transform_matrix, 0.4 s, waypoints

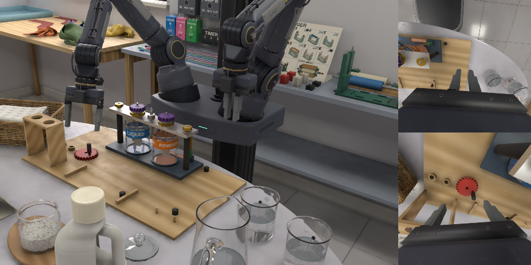R 506 -185 848, 26 9 -96, -43 90 -3, 90. L 375 288 972, 0 0 -100, 0 100 0, 17. Base. Camera 1292 822 1385, -75 -52 -41, -59 81 5
right matrix: -0.865 -0.428 0.261 0.506 -0.419 0.903 0.095 -0.185 -0.277 -0.027 -0.961 0.848; gripper: 0.090
left matrix: -1.000 0.005 0.004 0.375 0.005 1.000 0.002 0.288 -0.004 0.002 -1.000 0.972; gripper: 0.017
base: 0.000 0.000 0.000

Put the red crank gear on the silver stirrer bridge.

right matrix: -0.873 -0.426 0.238 0.504 -0.414 0.905 0.100 -0.176 -0.258 -0.011 -0.966 0.823
left matrix: -1.000 0.005 0.005 0.375 0.005 1.000 0.002 0.287 -0.005 0.002 -1.000 0.972
